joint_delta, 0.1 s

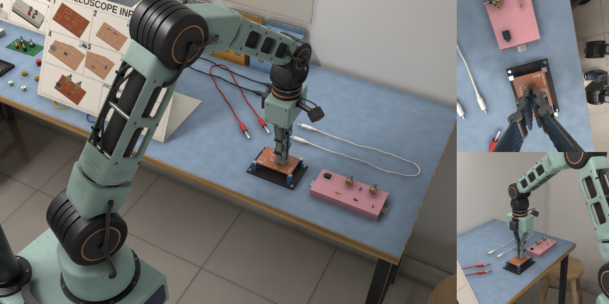R joints 17 28 8 100 -5 53 -104, 518 -93 838, 0 -1 -100, -99 -13 0, 3. Torso joints 222. Base. Camera -314 -563 1752, 58 43 -69, 60 -80 -1

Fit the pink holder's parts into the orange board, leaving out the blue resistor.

R500502500502499496501497 B500500500
